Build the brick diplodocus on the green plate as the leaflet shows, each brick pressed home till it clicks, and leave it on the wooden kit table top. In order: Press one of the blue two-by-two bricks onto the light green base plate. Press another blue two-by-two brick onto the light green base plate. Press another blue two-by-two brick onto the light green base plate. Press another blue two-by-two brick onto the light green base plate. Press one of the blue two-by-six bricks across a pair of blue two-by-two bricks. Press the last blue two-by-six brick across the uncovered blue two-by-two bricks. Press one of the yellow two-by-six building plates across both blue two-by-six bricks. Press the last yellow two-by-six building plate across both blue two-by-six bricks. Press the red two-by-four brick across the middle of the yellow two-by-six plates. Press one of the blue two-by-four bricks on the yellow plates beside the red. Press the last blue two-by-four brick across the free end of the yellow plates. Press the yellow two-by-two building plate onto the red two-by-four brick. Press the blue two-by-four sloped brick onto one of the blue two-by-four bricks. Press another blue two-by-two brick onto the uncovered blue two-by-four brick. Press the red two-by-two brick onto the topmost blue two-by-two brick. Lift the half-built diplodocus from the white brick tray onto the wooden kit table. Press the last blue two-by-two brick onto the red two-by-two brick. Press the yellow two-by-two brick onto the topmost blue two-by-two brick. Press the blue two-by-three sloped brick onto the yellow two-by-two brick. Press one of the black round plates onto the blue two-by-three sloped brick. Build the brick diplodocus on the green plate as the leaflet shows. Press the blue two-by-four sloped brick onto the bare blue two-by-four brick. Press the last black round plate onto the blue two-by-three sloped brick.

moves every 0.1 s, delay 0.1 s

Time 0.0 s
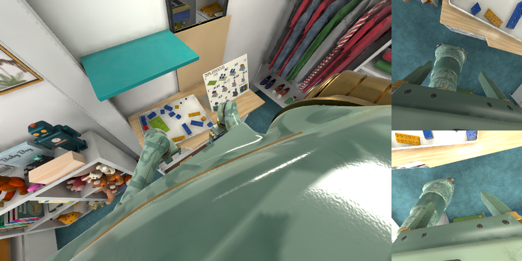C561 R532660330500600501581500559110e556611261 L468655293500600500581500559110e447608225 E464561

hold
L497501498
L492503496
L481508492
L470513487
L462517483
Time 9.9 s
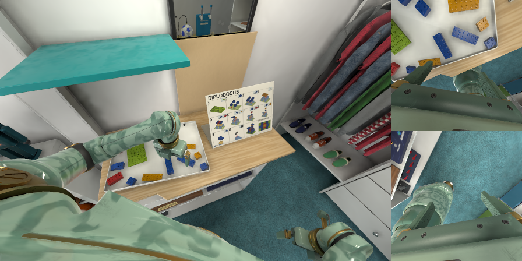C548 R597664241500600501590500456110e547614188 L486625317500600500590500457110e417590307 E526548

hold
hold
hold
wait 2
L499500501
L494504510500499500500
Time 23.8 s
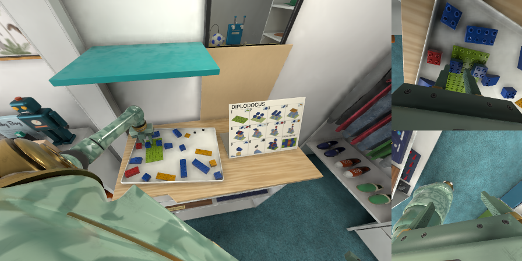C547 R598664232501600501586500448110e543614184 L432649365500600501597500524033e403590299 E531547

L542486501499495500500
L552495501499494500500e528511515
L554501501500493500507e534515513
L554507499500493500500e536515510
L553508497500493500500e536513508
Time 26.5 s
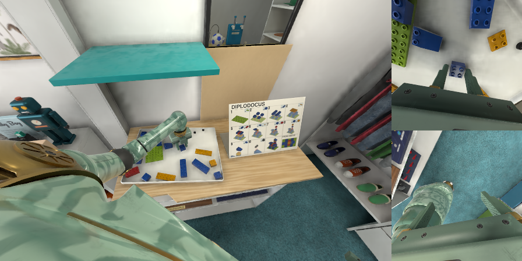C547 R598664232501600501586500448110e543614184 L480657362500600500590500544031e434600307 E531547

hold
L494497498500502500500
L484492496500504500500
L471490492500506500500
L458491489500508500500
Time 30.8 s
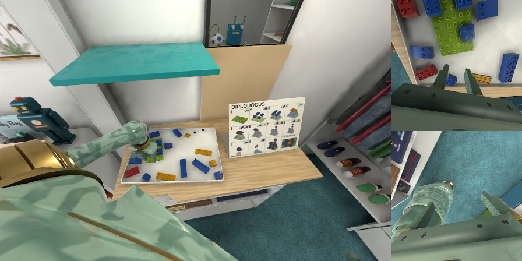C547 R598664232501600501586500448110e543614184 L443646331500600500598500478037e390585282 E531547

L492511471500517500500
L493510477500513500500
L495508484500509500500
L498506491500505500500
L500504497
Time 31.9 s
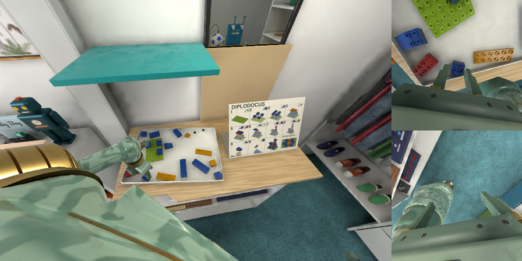C547 R598664232501600501586500448110e543614184 L439653318500600501588500452037e386585270 E531547

L503505500
L502506500
L500507500
L499507500
L500506499
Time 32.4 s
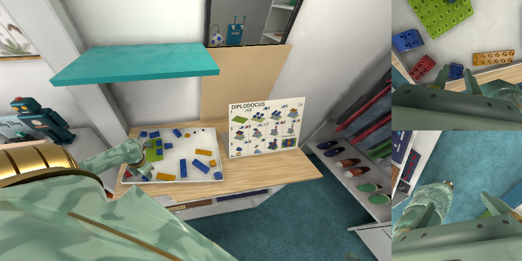C547 R598664232501600501586500448110e543614184 L440656318500600501588500452037e388587270 E531547

L501504500
L500502500
hold
hold
L500500500500500500463
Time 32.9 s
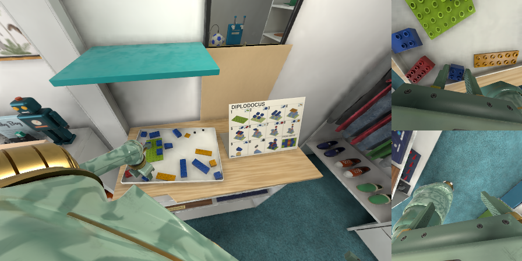C547 R598664232501600501586500448110e543614184 L440657318500600501588500452037e388587269 E531547

hold
hold
hold
L500498501
L499494505500497500500
L497489510500493500500e500499506
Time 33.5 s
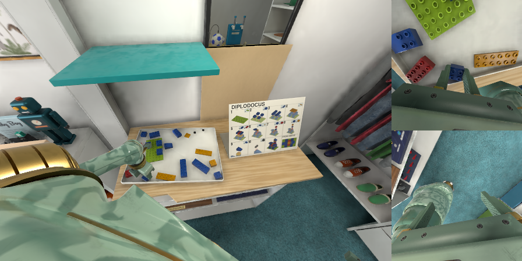C547 R598664232501600501586500448110e543614184 L440656319500600501588500453030e388587270 E531547

L496488518499489500500e502501510
L495490524500486500500e504501514
L494494527500484500500e505501516
L494496527500482500500e506503516
L494497527500482500500
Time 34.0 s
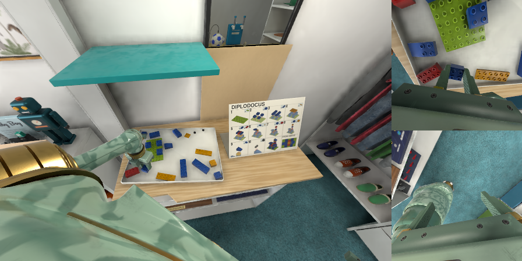C547 R598664232501600501586500448110e543614184 L437652331500600500597500478030e390587277 E531547

L494497528500483500500
L494498528500483500500
L494499527500483500500
L495499526501483500500
L495499525501484500500
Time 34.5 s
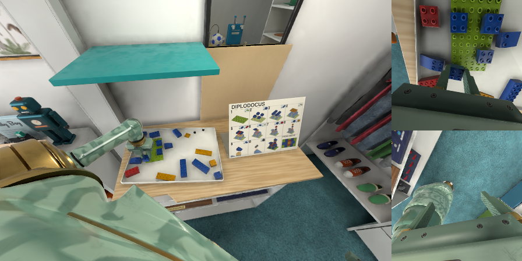C547 R598664232501600501586500448110e543614184 L434652344500600500600500506030e393588284 E531547

L496500520500488500500
L497502513500492500500
L498503507501495500500
L500504502e505506498
L500503500
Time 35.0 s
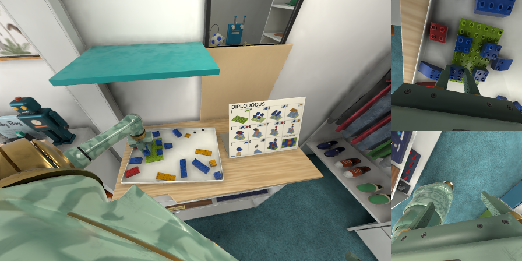C547 R598664232501600501586500448110e543614184 L432653351500600500597500523030e397590289 E531547

L500503499
hold
hold
hold
L501500500
L501501500
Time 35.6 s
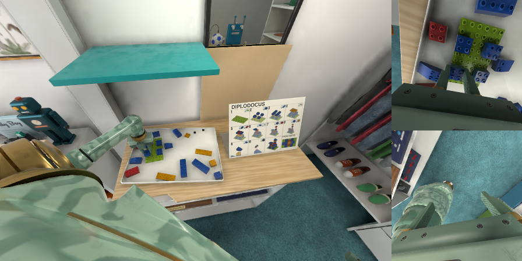C547 R598664232501600501586500448110e543614184 L432654351500600501597500523030e397591288 E531547

L500502500
L500502500
L500503500
L500504500
L500507500
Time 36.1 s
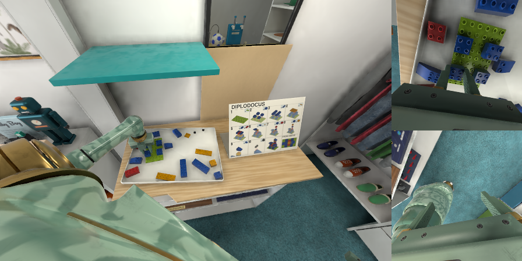C547 R598664232501600501586500448110e543614184 L433655352500600501597500523030e398591288 E531547

L500510499
L500509499
hold
hold
L500503499
L500499499499501499510
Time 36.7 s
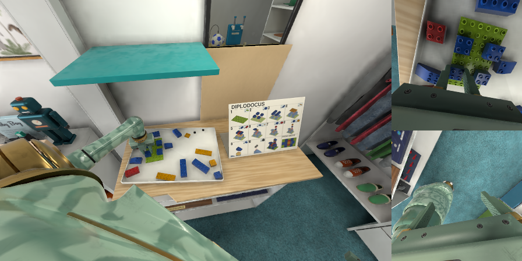C547 R598664232500600501586500448110e542614184 L433656352499600501597501523030e398592289 E531547

L500498499499500499509
L500498500500500500500
hold
L500498500
L501488500
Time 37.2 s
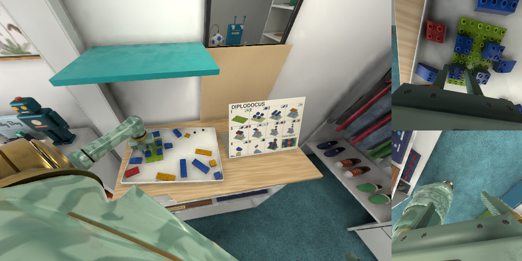C547 R598664232501600501586500448110e543614184 L433655351500600500598500522039e398591289 E531547

L504476501500501500500
L515465503500505500500
L527462504500509500500e502489520
L540471505500513500500e513497524
L550484504499516500540e524506526
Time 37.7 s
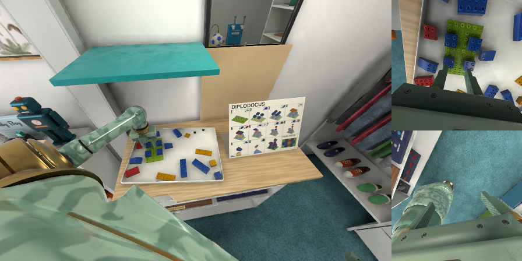C547 R598664232501600501586500448110e543614184 L443640353499600501599501511039e398587296 E531547

L555496501499518500540e532513523
L555503498500518499540e536517517
L554508494500518499535e537518511
L553511490500518500500e537518508
L552512485500517500500e536517504
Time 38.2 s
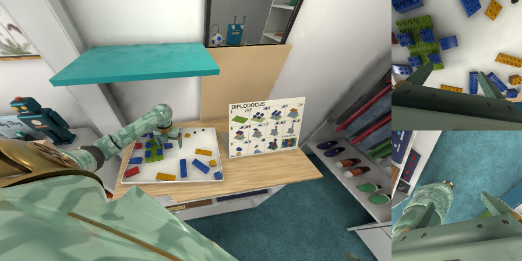C547 R598664232501600501586500448110e543614184 L471642351499600500598501479104e417594305 E531547

L551512481500517499500e535516501
L549512477501517499500e533515498
L547513474501517500500e532514496
L544512472500517500500e531513494
L540512472500516500500
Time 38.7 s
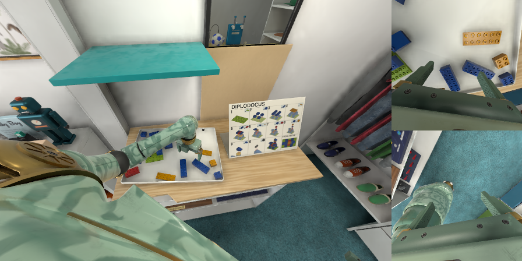C547 R598664232501600501586500448110e543614184 L494648341499600500588501452104e431601305 E531547

L530511476500513499500
L521508482500509499500
L510504490
hold
L500500499
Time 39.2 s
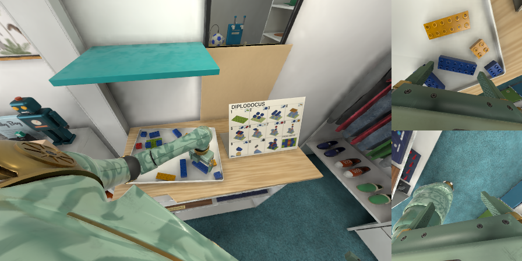C547 R598664232501600501586500448110e543614184 L506652332500600500579500438104e441605302 E531547

hold
L500501500
L500503501
L501506501
L501508501
L500509500
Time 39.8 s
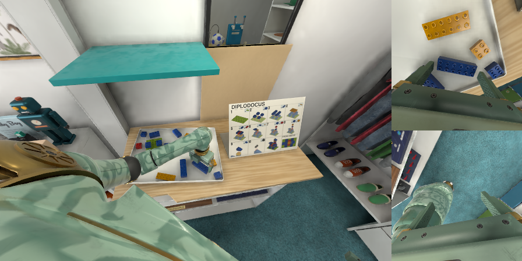C547 R598664232501600501586500448110e543614184 L506655332500600500579500438104e441605302 E531547

L500508499
L500505499
L500502500
hold
L500500500
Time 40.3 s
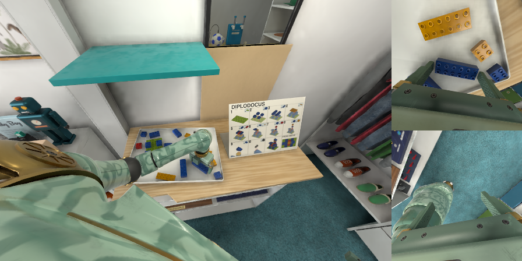C547 R598664232501600501586500448110e543614184 L506657332500600500579500438104e441605301 E531547

L500500500500500500460
L500500500500500500460
L500499500500500500460
L500499500500500500490
L499498500500500500490
L495490503500498500490
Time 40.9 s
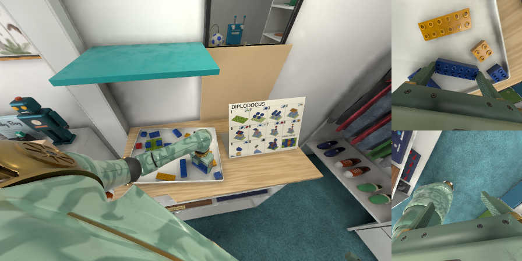C547 R598664232501600501586500448110e543614184 L506657332500600500579500438094e441605301 E531547

L490481507500496500500
L478478516500491500500
L467480524500485500500
L459486526500482500500e473491505
L456491525500481500500e472491501
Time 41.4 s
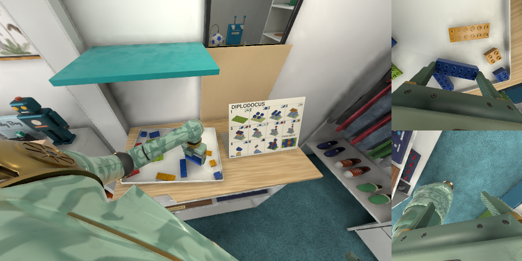C547 R598664232501600501586500448110e543614184 L494647341501600500589500455094e432601304 E531547

L453495522500481500500e470490499
L452498520500482501500e469489497
L451500516500482501500e469490495
L450500513500481500500e468489492
L449500509500481500500e467488489
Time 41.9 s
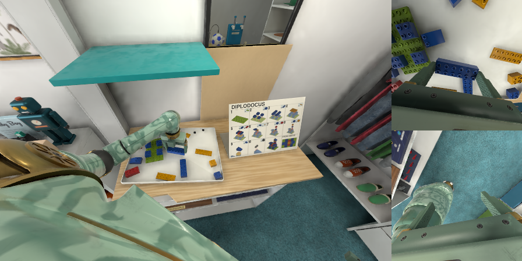C547 R598664232500600501586500448110e543614184 L469646350500600500599500487094e415596302 E531547

L449500506500481500500e468487487
L450500503500482500500e469487486
L453501500500483500500e472488485
L462502498500487501500e479490487
L473502498500491501500e486494490
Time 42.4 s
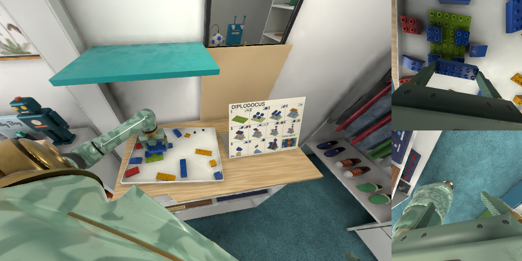C547 R598664232501600501586500448110e543614184 L444647352500600500598500518094e400590294 E531547

L486503499500495501500
L496505499
L500504500
hold
hold
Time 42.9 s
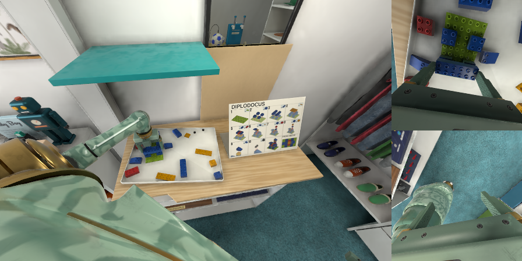C547 R598664232501600501586500448110e543614184 L441648351500600500597500522094e399590293 E531547

hold
L500501499
L500502499
L500504499
L500504500
L500506500
L500509500
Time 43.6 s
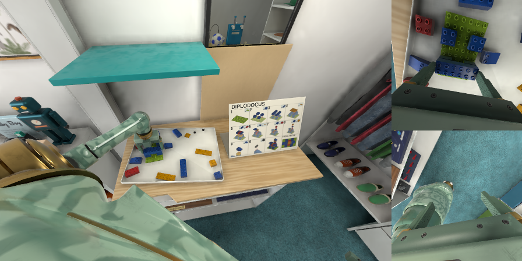C547 R598664232501600501586500448110e543614184 L441650352500600500598500522094e399590293 E531547

L500512500
L500514499
L500513499
hold
hold
